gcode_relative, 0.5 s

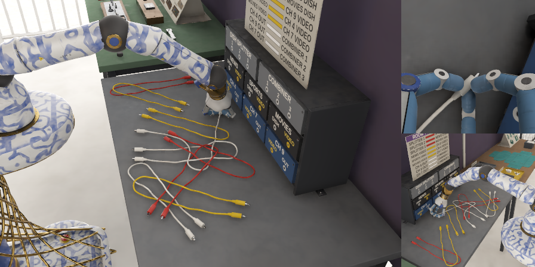R 732 51 826, 26 47 -84, 96 -4 27, 11, tips 0 -15 132, 11 6 130, -12 7 132. Base. Camera 318 -1067 1628, 23 76 -60, 96 -29 -1

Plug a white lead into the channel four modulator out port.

G91 G1 X-0.8 Y0.0 Z22.4 A-1.1 B-0.1 C-2.5 S0.0
M100 (thumb) 0.0 1.2 -1.1
M100 (index) -1.7 -1.0 -1.4
M100 (middle) 2.0 -2.0 -2.0
